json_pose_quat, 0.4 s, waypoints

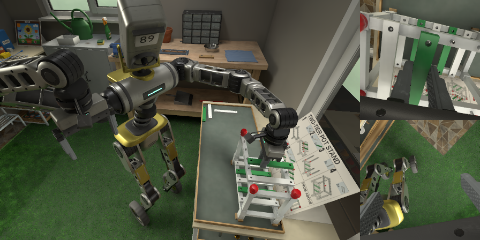R 248 -319 473, 0 0 -100, 0 -100 0, 110. L 576 106 275, -1 0 -100, -58 81 1, 21. Base. Camera 651 -405 844, -53 54 -66, 72 69 -1
{"right": {"position": [0.248, -0.319, 0.473], "rotation": [0.000, -1.000, 0.000, 0.000], "gripper": 0.110}, "left": {"position": [0.576, 0.106, 0.275], "rotation": [0.003, 0.305, -0.952, -0.002], "gripper": 0.021}, "base": [0.000, 0.000, 0.000]}

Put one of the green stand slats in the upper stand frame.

{"right": {"position": [0.247, -0.318, 0.474]}, "left": {"position": [0.580, 0.103, 0.259], "rotation": [0.002, 0.310, -0.951, 0.002], "gripper": 0.000}}
